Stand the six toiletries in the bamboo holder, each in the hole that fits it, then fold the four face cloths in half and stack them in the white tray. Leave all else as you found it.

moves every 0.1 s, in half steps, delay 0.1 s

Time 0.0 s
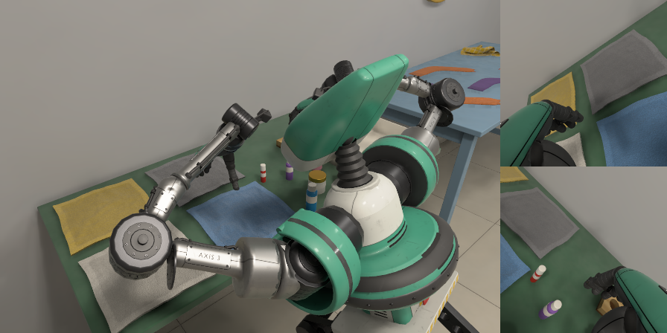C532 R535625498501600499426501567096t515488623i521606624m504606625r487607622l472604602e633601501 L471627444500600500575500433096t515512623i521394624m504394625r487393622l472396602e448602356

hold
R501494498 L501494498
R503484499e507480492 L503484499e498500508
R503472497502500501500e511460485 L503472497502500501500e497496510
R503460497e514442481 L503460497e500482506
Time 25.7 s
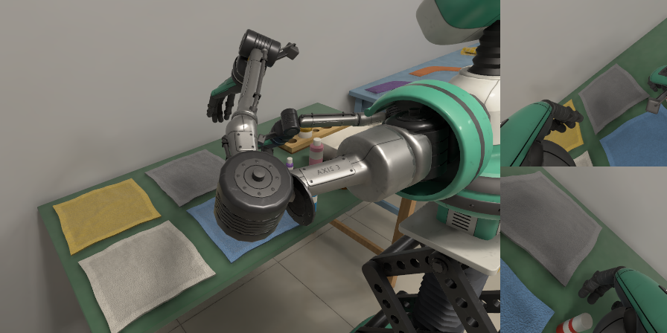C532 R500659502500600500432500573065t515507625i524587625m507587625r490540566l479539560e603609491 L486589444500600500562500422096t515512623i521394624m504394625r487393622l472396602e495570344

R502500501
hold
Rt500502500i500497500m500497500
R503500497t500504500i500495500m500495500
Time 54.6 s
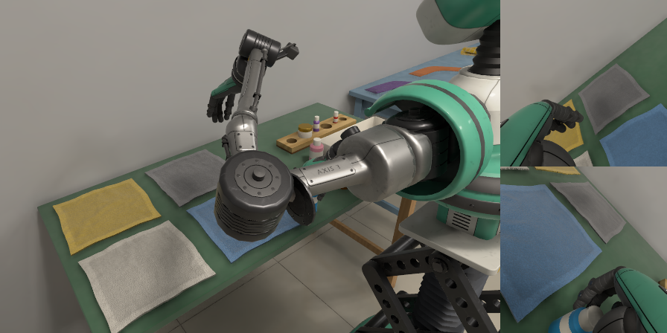C532 R536656461500600500420500560027t515523624i524565625m506565625r490540566l479539559e625620496 L486589444500600500562500422096t515512623i521394624m504394625r487393622l472396602e495569344

R500486500t501511498i499496499m500496498l501500497
R500470500t501511498i499494499m500494498r500500497
R500452500m500493498r500500497l501501497
R500438500
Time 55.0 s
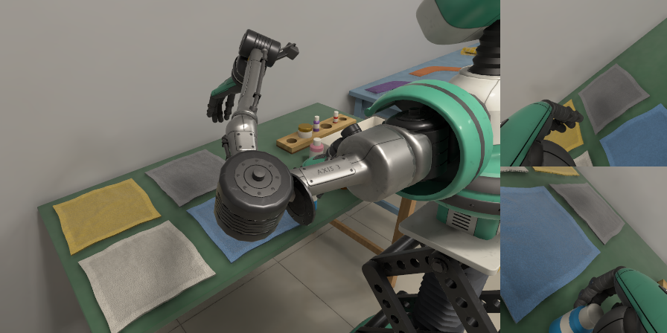C532 R536654461500600500420500560025t515526624i524566625m506565625r490540563l479539556e625619496 L486589444500600500562500422096t515512623i521394624m504394625r487393622l472396602e495569344

R499422497t501513497i499493498r500500497l500500498
R501410498t501515496m500493497r500500497l500500498e469472511
R503404505t501516496i499493498l500500498e471466514
R506408514500502500500r499501498l500501498e477468514
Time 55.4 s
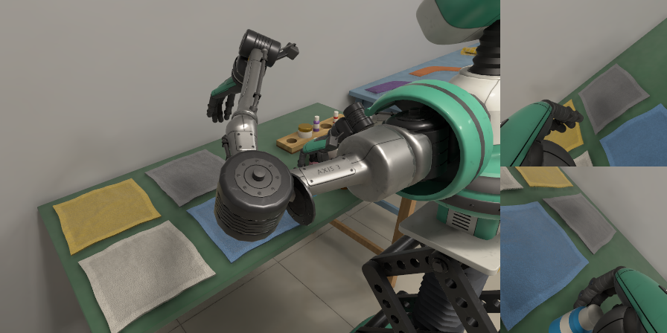C532 R536638461500600500420500560025t515525624i523566625m506564625r491540560l479540554e620615498 L486589444500600500562500422096t515512623i521394624m504394625r487393622l472396602e495570344

R513426538500504500500r499501498
R524450564500506500500l500501499
R531474583500506500500
R535490590500508500500r500501499l500501499
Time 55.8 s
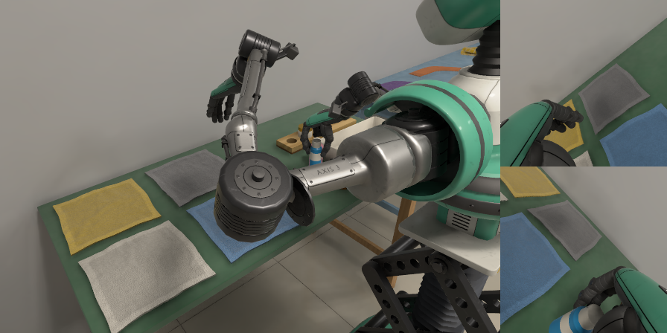C532 R538623467500600500421500561024t515525624i523566625m507564625r490540557l479541552e620609502 L485589443500600500562500422096t515512623i521394624m504394625r487393622l472396602e495569344

R535498590500508500500
R535500590500508500500
R533498590500508500500r500502499e567486521
R535498590500510500500e564482518
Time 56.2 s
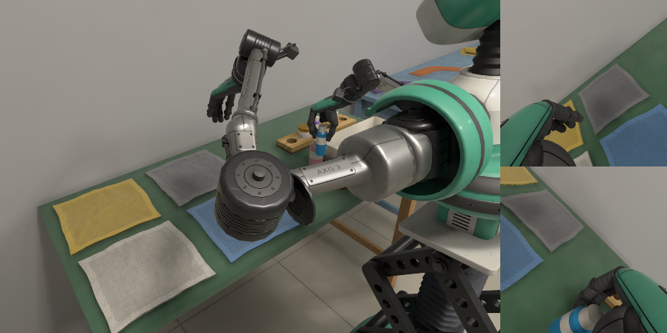C532 R546621488500600500425500566024t515525624i523566625m507564625r490541556l478542551e634608507 L486589444500600500562500422096t515512623i521394624m504394625r487393622l472396602e495569344

R535498590502510501500
R535500588502508501500
R535500588500508500500
R535498590500508500500
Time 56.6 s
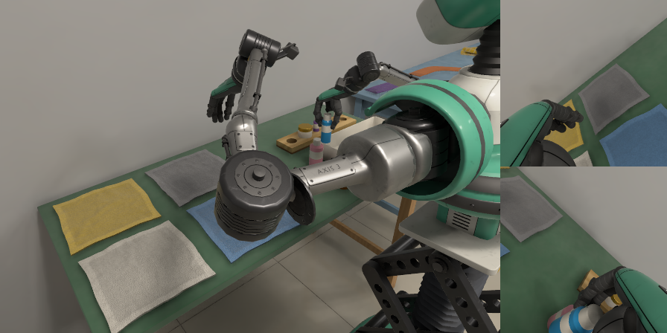C532 R553621507500600500429500571024t515525624i523566625m507564625r490543556l478542551e647605510 L486589444500600500562500422096t515512623i521394624m504394625r487393622l472396602e495569344

R533498590502508501500
R535498590502510501500
R535498588500510500500
R535498588500508500500
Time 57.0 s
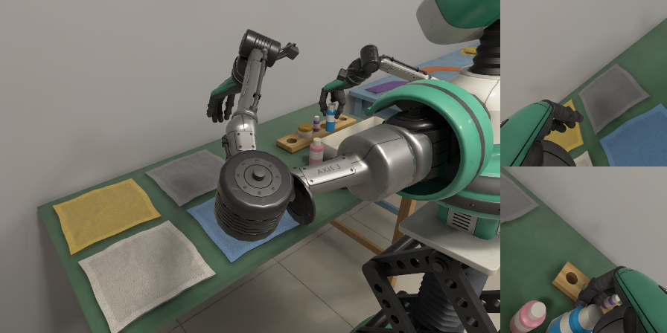C532 R559621524500600500433500574024t515525624i523566625m507564625r490543556l478542551e657602511 L486589444500600500562500422096t515512623i521394624m504394625r487393622l472396602e495569344

R533500590502508501500
R535500590502508501500e522482505
R535498588500508500500e517482505
R535498588500508500500e510486503
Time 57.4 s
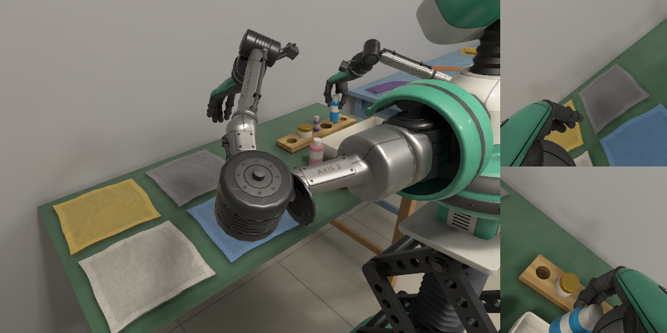C532 R566622546500600500439500579024t515525624i523566625m507564625r490543556l478542551e662599512 L486589444500600500562500422096t515512623i521394624m504394625r487393622l472396602e495569344

R533498590502510501500e503488503
R535498588502510501500
R535498588502508501500
R535498590502508501500
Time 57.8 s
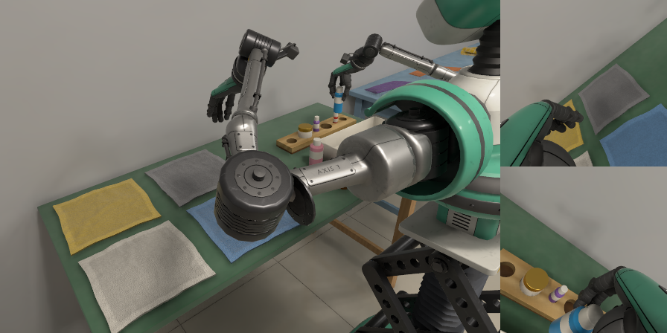C532 R574622565500600500444500583024t515525624i523566625m507564625r490543556l478542551e663596513 L486589444500600500562500422096t515512623i521394624m504394625r487393622l472396602e495570344

R533500590500508500500
R533498588500508500500
R533498588502508501500
R533500588502510501500
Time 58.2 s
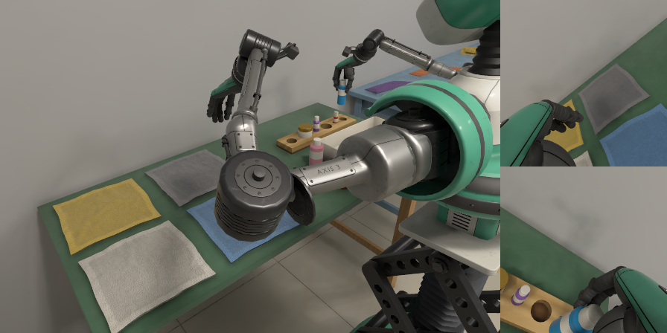C532 R580622582500600499448501585024t515525624i523566625m507564625r490543556l478542551e659594514 L486589444500600500562500422096t515512623i521394624m504394625r487393622l472396602e495570344

R532508585502510501500
R529520580502508501500
R523546562503506499500
R513572538
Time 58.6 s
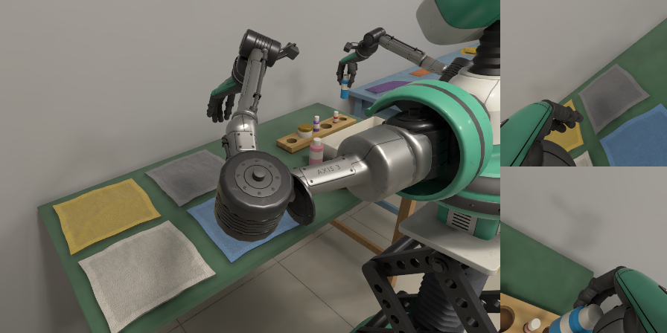C532 R587623601499600500454500589024t515525624i523566625m507564625r490543556l478542551e650591516 L486589444500600500562500422096t515512623i521394624m504394625r487393622l472396602e495570344

R505580516
R501574504
R499562497
R499550497
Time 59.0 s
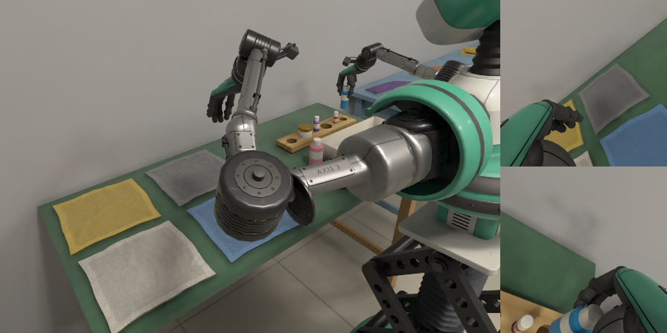C532 R589637608500600500455500589024t515525624i523566625m507564625r490543556l478542551e646594515 L485589444500600500562500422096t515512623i521394624m504394625r487393622l472396602e495570344

R498538499
R498526499
R499514497
hold
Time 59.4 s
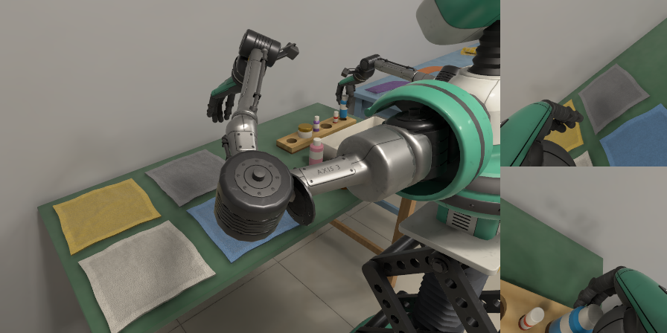C532 R589648608500600500455500589024t515525624i523566625m507564625r490543556l478542551e644597514 L486589444500600500562500422096t515512623i521394624m504394625r487393622l472396602e495570344

R502498501
hold
hold
R500502500
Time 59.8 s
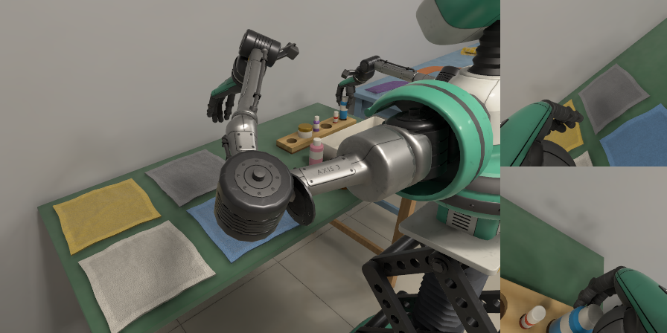C532 R589648608500600501455499590024t515525624i523566625m507564625r490543556l478542551e644597514 L486589444500600500562500422096t515512623i521394624m504394625r487393622l472396602e495570344

R501506503
hold
hold
hold
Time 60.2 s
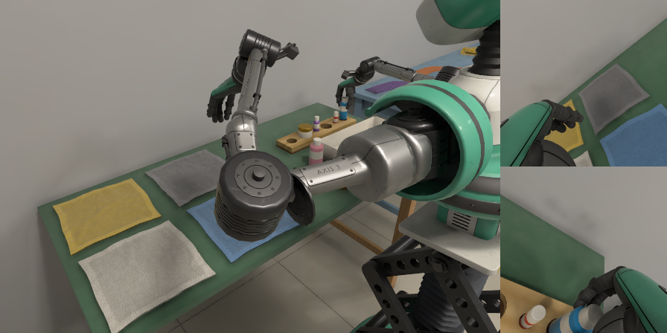C532 R589649609500600501455499589024t515525624i523566625m507564625r490543556l478542551e644597514 L486589444500600500562500422096t515512623i521394624m504394625r487393622l472396602e495570344

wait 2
R502500501
R502502501
R501508498
R501512498
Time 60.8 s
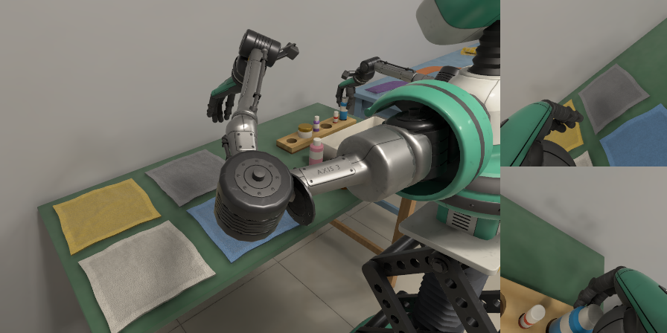C532 R590649609500600501455499589024t515525624i523566625m507564625r490543556l478542551e644597514 L486589444500600500562500422096t515512623i521394624m504394625r487393622l472396602e495570344

R500516500
R500516500
R498516499
R500514500
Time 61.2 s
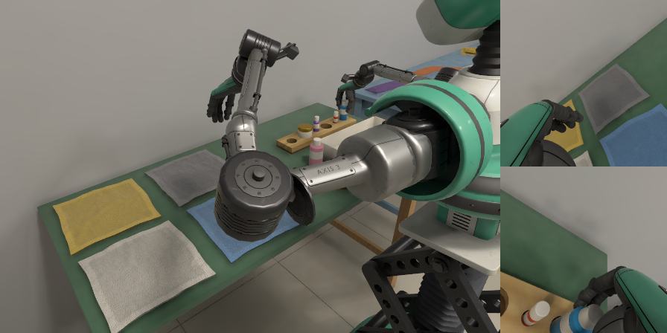C532 R590653609500600501455499590024t515525624i523566625m507564625r490543556l478542551e643598514 L486589444500600500562500422096t515512623i521394624m504394625r487393622l472396602e495570344

R500508500
hold
hold
Rt500512497i500495498m499495498
Rt500504499i500498499m500498499
